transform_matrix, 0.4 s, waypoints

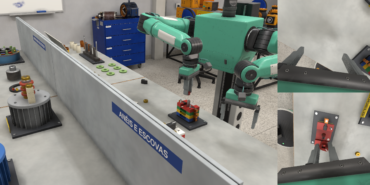R 550 133 150, 0 0 -100, 98 18 0, 23. L 548 387 102, 1 0 -100, 25 -97 0, 110. Base. Camera 1447 793 622, -61 -68 -40, -74 67 1
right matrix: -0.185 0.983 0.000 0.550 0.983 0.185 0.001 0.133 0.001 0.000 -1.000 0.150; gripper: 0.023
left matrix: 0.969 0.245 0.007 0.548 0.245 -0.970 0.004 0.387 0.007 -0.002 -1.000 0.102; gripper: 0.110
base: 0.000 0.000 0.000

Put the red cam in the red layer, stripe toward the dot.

right matrix: -0.170 0.986 -0.002 0.549 0.985 0.170 0.007 0.146 0.007 -0.001 -1.000 0.140; gripper: 0.000
left matrix: 0.970 0.245 0.006 0.548 0.245 -0.970 0.004 0.386 0.007 -0.002 -1.000 0.102
